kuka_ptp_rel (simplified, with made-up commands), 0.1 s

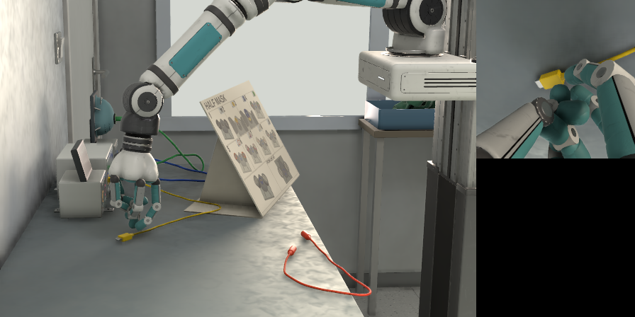R joints -22 72 60 6 38 -130, 722 282 34, 13 12 -98, -84 53 -5, 27, tips 0 31 89, 22 -2 147, 15 18 146, 9 -5 126, 18 4 106. Torso joints 850. Base. Camera 616 1827 515, -8 -97 -22, -100 8 1

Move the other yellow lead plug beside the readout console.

PTP_REL {A1 0.07, A2 -0.15, A3 0.06, A4 0.01, A5 0.10, A6 -0.07}
GRIP(27.9)
SET_index({index_x -0.7, index_y -1.8, index_z 0.2})
